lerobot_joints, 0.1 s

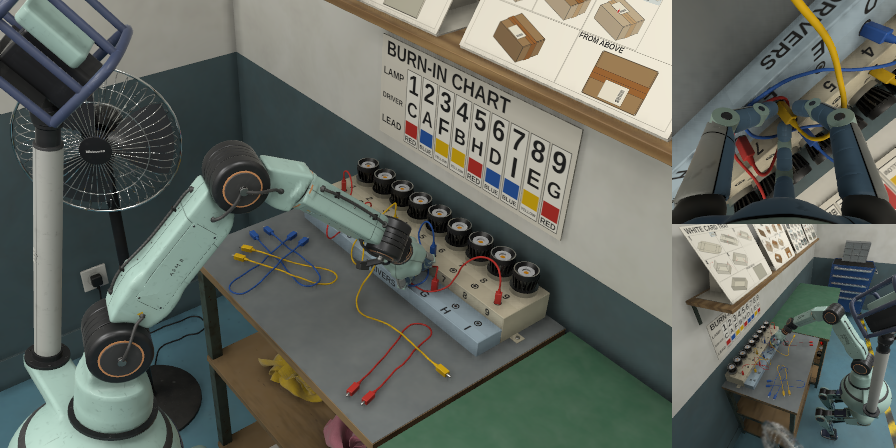R joints 17 24 95 63 34 -92, 624 -74 63, 58 30 -76, 68 34 65, 20, tips 0 -16 146, 16 10 147, -16 10 147. Torso joints 119. Base. Camera -354 -1086 1161, 49 65 -57, 80 -60 0
{"j1.pos": 17.1, "j2.pos": 23.5, "j3.pos": 95.1, "j4.pos": 62.8, "j5.pos": 34.1, "j6.pos": -91.9, "grip.pos": 14, "thumb_x.pos": 0.0, "thumb_y.pos": -16.5, "thumb_z.pos": 145.9, "index_x.pos": 15.8, "index_y.pos": 10.0, "index_z.pos": 146.9, "middle_x.pos": -15.9, "middle_y.pos": 9.9, "middle_z.pos": 146.7, "t1.pos": 118.7, "forward.pos": 0.0, "left.pos": 0.0, "turn_left.pos": 0.0}

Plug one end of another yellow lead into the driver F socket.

{"j1.pos": 17.4, "j2.pos": 23.2, "j3.pos": 95.2, "j4.pos": 62.5, "j5.pos": 34.4, "j6.pos": -91.7, "grip.pos": 15, "thumb_x.pos": 0.0, "thumb_y.pos": -19.3, "thumb_z.pos": 146.7, "index_x.pos": 15.7, "index_y.pos": 9.7, "index_z.pos": 146.8, "middle_x.pos": -16.3, "middle_y.pos": 9.3, "middle_z.pos": 146.6, "t1.pos": 118.7, "forward.pos": 0.0, "left.pos": 0.0, "turn_left.pos": 0.0}
